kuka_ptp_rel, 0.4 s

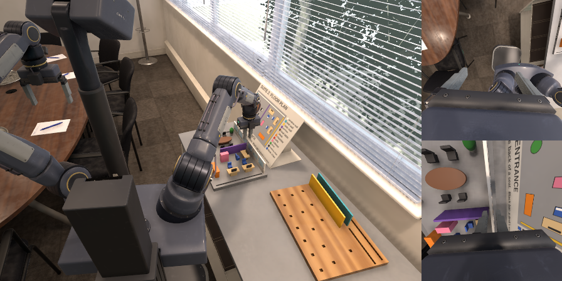R joints 17 53 -26 63 5 56 -48, 535 -490 102, 0 0 -100, 25 -97 0, 18. L joints -35 -13 -12 90 -22 110 17, 278 270 513, 0 0 -100, 0 -100 0, 110. Torso joints 545. Base. Camera -568 -225 958, 79 -5 -62, -8 -100 -2

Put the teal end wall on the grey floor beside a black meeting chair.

R: PTP_REL {A1 4.82, A2 -11.00, A3 -0.47, A4 12.85, A5 -1.60, A6 -4.20, A7 -7.57}
L: PTP_REL {A1 0.02, A2 0.08, A3 -0.05, A4 -0.06, A5 0.01, A6 -0.03, A7 -0.06}
